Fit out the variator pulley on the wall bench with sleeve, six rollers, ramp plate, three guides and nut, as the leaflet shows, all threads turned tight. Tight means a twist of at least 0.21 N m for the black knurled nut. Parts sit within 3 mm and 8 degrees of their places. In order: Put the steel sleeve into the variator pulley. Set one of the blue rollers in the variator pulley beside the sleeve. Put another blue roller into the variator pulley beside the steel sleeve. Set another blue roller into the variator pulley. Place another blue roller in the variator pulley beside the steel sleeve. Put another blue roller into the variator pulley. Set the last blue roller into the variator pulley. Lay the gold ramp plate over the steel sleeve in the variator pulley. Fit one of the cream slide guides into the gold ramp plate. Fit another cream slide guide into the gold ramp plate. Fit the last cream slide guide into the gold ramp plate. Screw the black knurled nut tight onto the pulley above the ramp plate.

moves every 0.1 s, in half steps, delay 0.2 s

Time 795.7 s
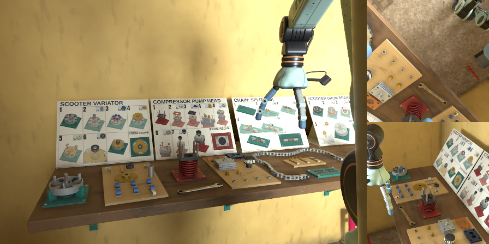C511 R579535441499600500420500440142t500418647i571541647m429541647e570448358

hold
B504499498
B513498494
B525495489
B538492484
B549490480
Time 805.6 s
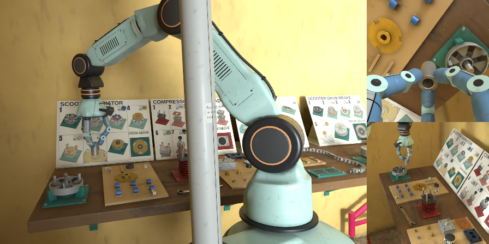C511 R423560456502600501410502457018t500484646i515508646m485509646e498469423

R434528450
R458542469
R482544487
R498532496
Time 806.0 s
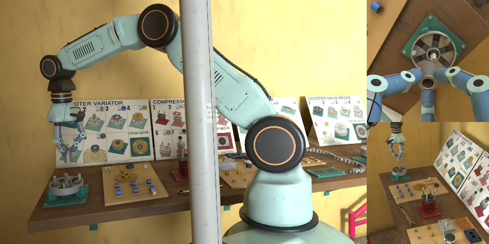C511 R409566445502600501410502457018t500484646i515509646m484509646e488478420

R502516501
R502506501
hold
hold
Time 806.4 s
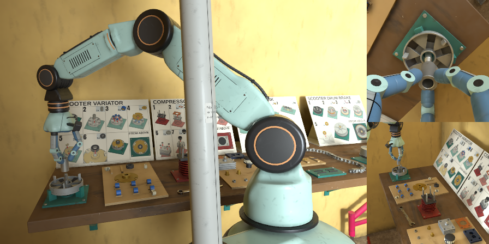C511 R409570445501600501410502457018t500484646i515509646m484509646e487479420

hold
R500502500
R499506502
R499508502501500498500
R501510503
R500510500
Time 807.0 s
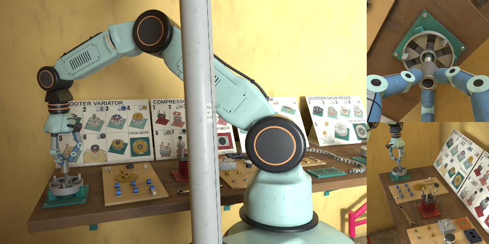C511 R409571445502600501410502457018t500484646i515509646m484509646e486480420

R500510500
R500508500
R500508500
R500506500
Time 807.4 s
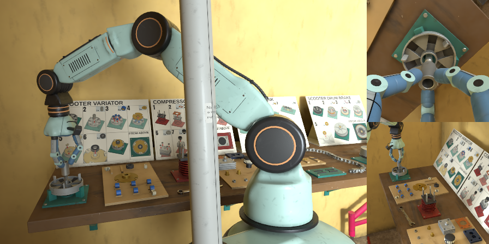C511 R408574445502600502410502457018t500484646i515509646m484509646e486480421

hold
hold
hold
R500510500
R500522500
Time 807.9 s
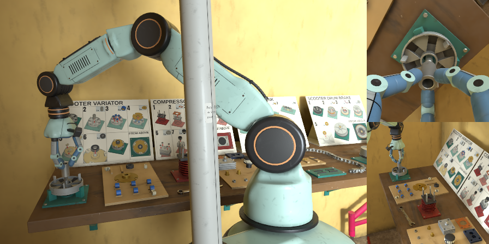C511 R408575445502600502410502457018t500484646i515509646m484509646e485481421

R500528500
R500530500
R500528500
R500526500
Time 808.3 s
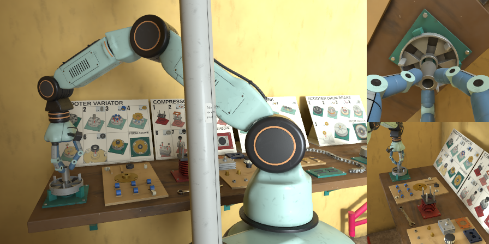C511 R409579445502600502410503457018t500484646i515509646m484509646e484483421

R500528500
R500530500
R500522500
R500510500
